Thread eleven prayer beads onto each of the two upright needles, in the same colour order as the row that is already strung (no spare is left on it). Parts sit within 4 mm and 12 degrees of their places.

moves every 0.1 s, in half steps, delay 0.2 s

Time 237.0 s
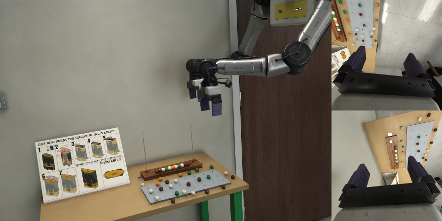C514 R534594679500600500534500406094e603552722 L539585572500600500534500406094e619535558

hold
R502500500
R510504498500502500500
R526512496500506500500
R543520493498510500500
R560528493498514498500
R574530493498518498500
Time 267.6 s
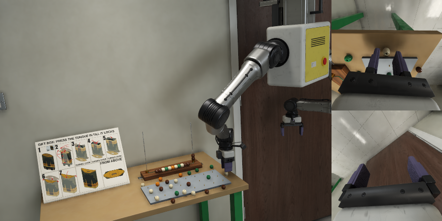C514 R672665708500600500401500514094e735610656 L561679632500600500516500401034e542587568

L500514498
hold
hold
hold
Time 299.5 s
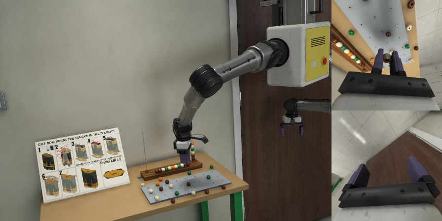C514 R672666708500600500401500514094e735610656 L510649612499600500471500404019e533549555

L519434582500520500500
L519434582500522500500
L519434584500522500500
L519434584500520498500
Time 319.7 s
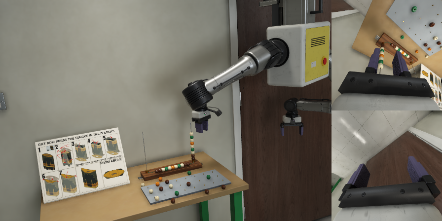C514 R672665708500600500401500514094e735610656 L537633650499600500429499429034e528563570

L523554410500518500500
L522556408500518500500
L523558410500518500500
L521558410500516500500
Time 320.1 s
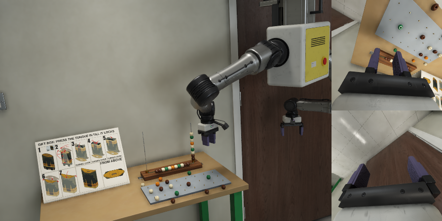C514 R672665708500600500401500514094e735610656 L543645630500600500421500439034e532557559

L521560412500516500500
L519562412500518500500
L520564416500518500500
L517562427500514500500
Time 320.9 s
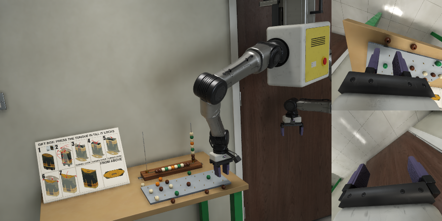C514 R672665708500600500401500514094e735610656 L551671597500600500409500459034e537558553

L500506498
hold
hold
L499508506
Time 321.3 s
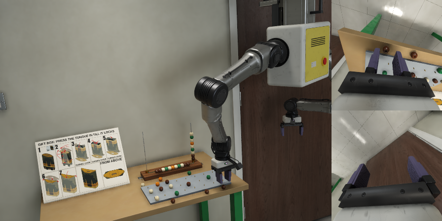C514 R672665708500600500401500514094e735610656 L551674595500600500409500459034e538559553

L498516510
L498532510
L499542504500500500482
L500542500
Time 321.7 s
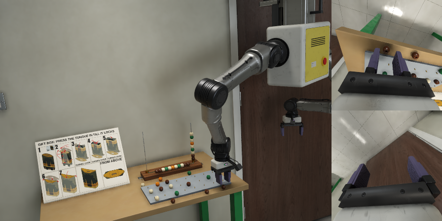C514 R672665708500600500401500514094e735610656 L551679597500600500409500459034e538563554

L500530500
L500514500
L500504500
hold
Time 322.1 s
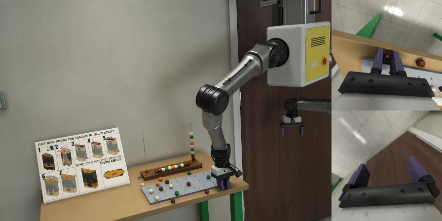C514 R672665708500600500401500514094e735610656 L551684597500600500409500459019e539568556

L500502500500500500496
hold
L500500500
L500488500
L500470500
L497448505500498500500
L494432513500496500500
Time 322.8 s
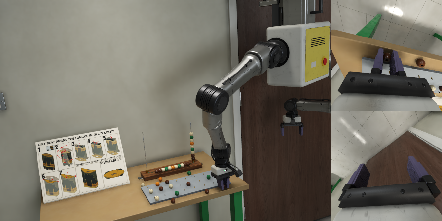C514 R672665708500600500401500514094e735610656 L551681597500600500409500459019e538566555

L487424534500492500500
L480424554500488500500
L474424569500486500500
L472424571500486498500
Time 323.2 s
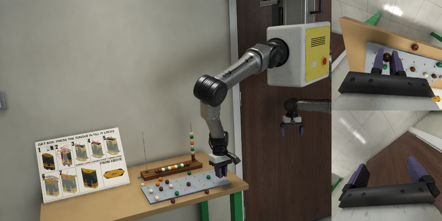C514 R672665708500600500401500514094e735610656 L548664605500600500412500453019e537556553

L473426573500488498500
L473428573500488500500
L473428573500486500500
L473428573500486500500e483498523
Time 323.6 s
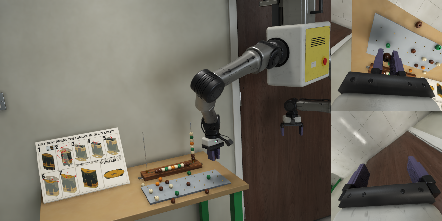C514 R672665708500600500401500514094e735610656 L542650618500600500416500446019e534553555

L473430575500486500500
L473430575500486500500
L473432573500486500500
L471432575500486500500
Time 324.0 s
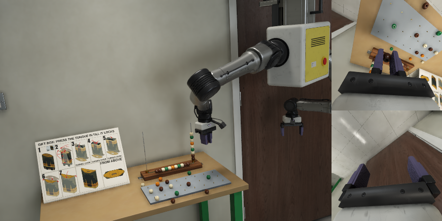C514 R672665708500600500401500514094e735610656 L536635634500600500422500437019e531554560

L469434577500486500500
L470434579500486500500
L470438579500486500500
L470446581500486500500
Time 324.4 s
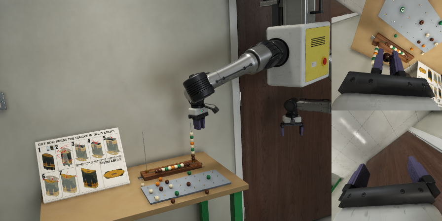C514 R672665708500600500401500514094e735610656 L529619652500600500430500428019e526558570

L470468579500490500500e479518572
L472490571
L481510549500498502500
L492522526
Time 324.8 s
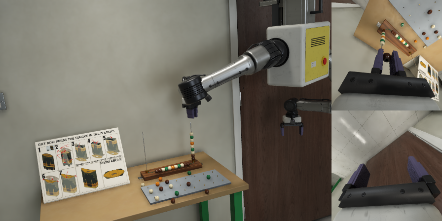C514 R672665708500600500401500514094e735610656 L523613666501600500434500425019e521562585

L497518509
L498506502
hold
hold
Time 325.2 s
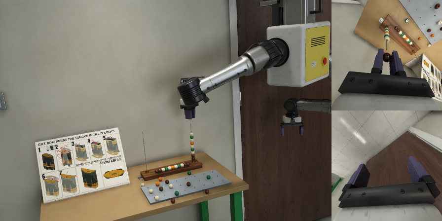C514 R672665708500600500401500514094e735610656 L522616670500600500435500424019e521564588

L500512500
L500524500
L500528498
L500524498
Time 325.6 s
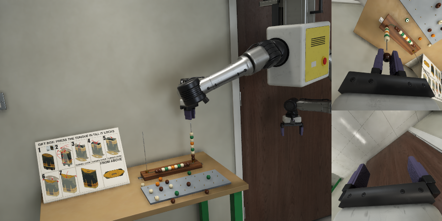C514 R672665708500600500401500514094e735610656 L522619670500600500435500424019e521565589

L500526500
L500530502
L500532500
L502530500
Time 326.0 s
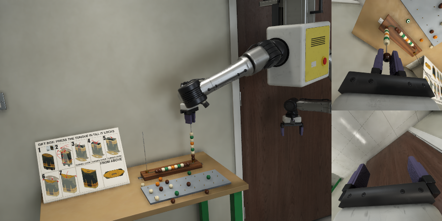C514 R672665708500600500401500514094e735610656 L522624670500600500435500424019e522567589

L500518500
L500506500
hold
hold
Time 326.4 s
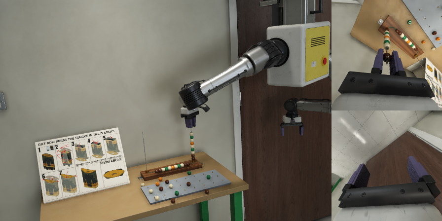C514 R672665708500600500401500514094e735610656 L522628670500600500435500424019e523569589

L500500500500500500510
L500500500500500500508
hold
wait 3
L505498495500500500507
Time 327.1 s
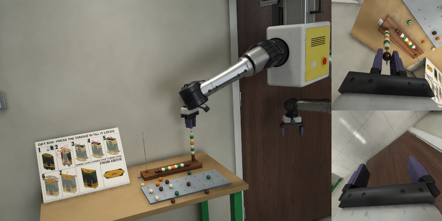C514 R672665708500600500401500514094e735610656 L522628670500600500435500424027e523569589

L514498486
L528498473
L545498461
L546506442500504500500
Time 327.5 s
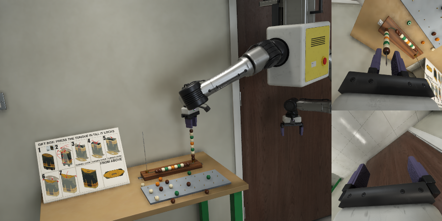C514 R672665708500600500401500514094e735610656 L524628668500600500435500424027e523568586

L531524423500510500500
L514538409500514498500
L504546404500514498500
L500548407500514500500
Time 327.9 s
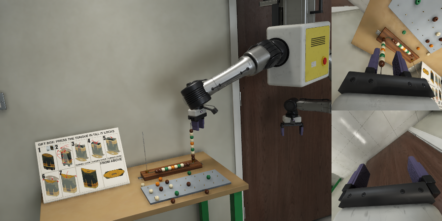C514 R672665708500600500401500514094e735610656 L532631655500600500431500427034e527564573

L498548407500516500500
L498550407500516500500
L496550408500516500500
L496550408500516500500
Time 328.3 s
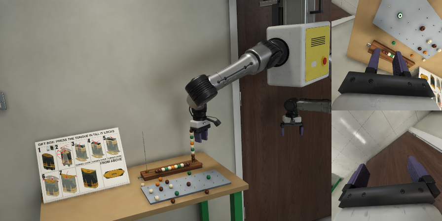C514 R672665708500600500401500514094e735610656 L532641635500600500424500435034e531556561

L496550408500516500500
L496552408500516500500
L496552410500516500500
L495554414500516500500
